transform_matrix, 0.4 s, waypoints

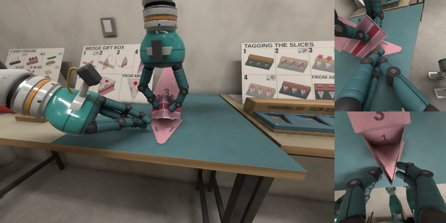R 451 -68 74, 13 -6 -99, -37 -93 1, 26, tips 0 -23 145, 12 21 146, -12 19 146. L 415 -3 31, 16 -83 -53, -94 3 -34, 0, tips 0 -25 141, 12 -21 156, -12 -26 158. Base. Head -12 22. Camera 190 -19 159, 91 -19 -37, -21 -98 0
right matrix: 0.918 -0.374 0.129 0.451 -0.369 -0.927 -0.062 -0.068 0.143 0.009 -0.990 0.074; gripper: 0.026; thumb: 0.000 -0.023 0.145; index: 0.012 0.021 0.146; middle: -0.012 0.019 0.146
left matrix: -0.303 -0.939 0.164 0.415 -0.551 0.032 -0.834 -0.003 0.778 -0.343 -0.527 0.031; gripper: 0.000; thumb: 0.000 -0.025 0.141; index: 0.012 -0.021 0.156; middle: -0.012 -0.026 0.158
base: 0.000 0.000 0.000
head: -0.209 0.383

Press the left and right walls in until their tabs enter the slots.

right matrix: 0.844 -0.375 0.382 0.433 -0.342 -0.927 -0.154 -0.062 0.412 -0.001 -0.911 0.052; gripper: 0.022; thumb: 0.000 -0.021 0.144; index: 0.012 0.018 0.146; middle: -0.012 0.020 0.146
left matrix: -0.054 -0.994 0.092 0.436 -0.498 -0.053 -0.866 0.027 0.866 -0.093 -0.492 0.056; thumb: 0.000 -0.032 0.137; index: 0.012 -0.013 0.156; middle: -0.012 -0.015 0.155
head: -0.208 0.382
